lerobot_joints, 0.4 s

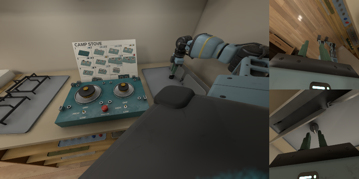R joints 90 95 -73 81 -86 84 127, 346 -689 70, 1 1 -100, -63 78 0, 25. L joints 125 71 -77 125 -72 107 -124, 367 329 220, 0 0 -100, -2 -100 0, 38. Torso joints 440. Base. Head -46 46. Camera 151 -58 473, 48 -50 -72, -72 -70 0
{"right_j1.pos": 90.5, "right_j2.pos": 95.3, "right_j3.pos": -73.3, "right_j4.pos": 80.8, "right_j5.pos": -86.4, "right_j6.pos": 84.4, "right_j7.pos": 126.6, "right_grip.pos": 23, "left_j1.pos": 124.5, "left_j2.pos": 71.0, "left_j3.pos": -77.0, "left_j4.pos": 124.9, "left_j5.pos": -72.4, "left_j6.pos": 107.2, "left_j7.pos": -124.0, "left_grip.pos": 34, "t1.pos": 439.8, "forward.pos": 0.0, "left.pos": 0.0, "turn_left.pos": 0.0, "pan.pos": -45.9, "tilt.pos": 46.0}

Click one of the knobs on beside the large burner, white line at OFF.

{"right_j1.pos": 91.7, "right_j2.pos": 95.2, "right_j3.pos": -79.4, "right_j4.pos": 80.4, "right_j5.pos": -85.6, "right_j6.pos": 79.5, "right_j7.pos": 122.9, "right_grip.pos": 23, "left_j1.pos": 124.9, "left_j2.pos": 71.0, "left_j3.pos": -76.8, "left_j4.pos": 124.9, "left_j5.pos": -72.1, "left_j6.pos": 107.5, "left_j7.pos": -123.9, "left_grip.pos": 34, "t1.pos": 438.0, "forward.pos": 0.0, "left.pos": 0.0, "turn_left.pos": 0.0, "pan.pos": -45.9, "tilt.pos": 46.0}
